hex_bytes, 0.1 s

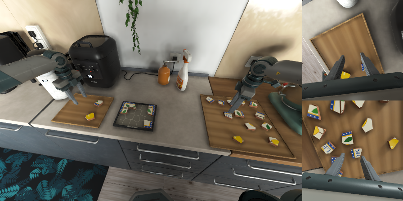R 465 513 440, -1 100 0, -51 0 -86, 58. L -435 513 505, 0 100 0, 42 0 91, 56. Base. Head -6 46. Camera 585, 0 72 69, 100 0 0

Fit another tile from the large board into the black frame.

95975680C80A81282C8CF8008008008008008008F4800800800800800
